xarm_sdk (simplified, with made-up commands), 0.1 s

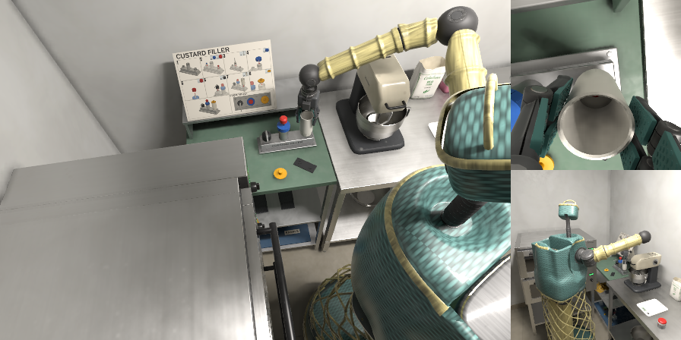R 738 -200 157, -1 0 -100, -80 -60 0, 57. Base. Camera 18 475 1213, 49 -26 -83, -57 -82 -8
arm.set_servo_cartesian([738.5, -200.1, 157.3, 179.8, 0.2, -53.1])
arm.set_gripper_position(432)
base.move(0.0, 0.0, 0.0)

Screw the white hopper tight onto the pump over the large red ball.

arm.set_servo_cartesian([739.6, -200.2, 156.0, 180.3, 0.2, -78.5])
arm.set_gripper_position(389)
